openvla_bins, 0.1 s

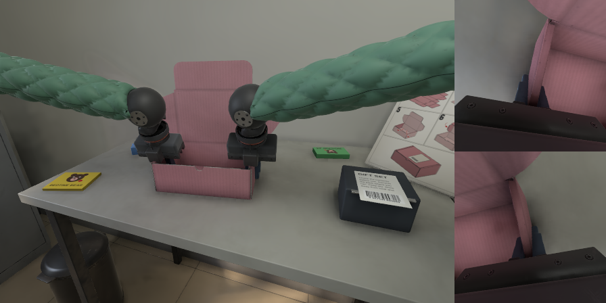R 68 56 619, 11 70 71, 98 5 -20, 8. L -162 54 665, 9 72 68, 98 6 -19, 9. Base. Camera 321, -3 -92 -39

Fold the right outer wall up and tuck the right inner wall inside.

128 131 129 128 128 128 10 128 128 128 128 128 128 15 128 128 128
